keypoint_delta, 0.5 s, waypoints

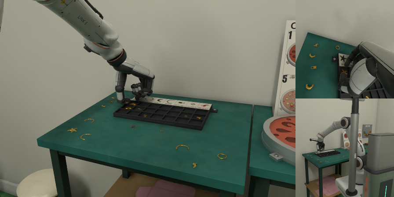R -62 334 881, -4 100 5, 75 0 66, 12, tips 24 43 155, 25 90 156, 9 62 101, -14 57 92, -30 55 83. Base. Camera 1198, -1 34 94, 100 2 0

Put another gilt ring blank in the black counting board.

R504492514504500505500500495t500500500i500500500m499500504r500500502l500500502 B500500500
